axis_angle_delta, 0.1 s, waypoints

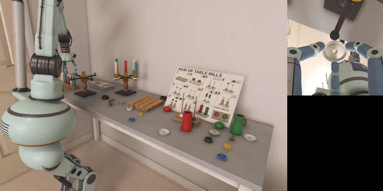R 214 253 192, 1 0 -100, -13 -99 0, 48, tips 0 -32 146, 27 16 146, -28 16 146. Base. Camera -415 -940 475, 74 58 -33, 63 -78 3

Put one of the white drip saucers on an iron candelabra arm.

position: 1.7 0.8 -0.7; rotation: 0.13 0.22 -0.97 0.6; gripper: 3.3; thumb: 0.0 0.9 -0.2; index: -1.1 -0.7 -0.4; middle: 1.0 -0.6 -0.4
base: 0.0 -0.1 0.0
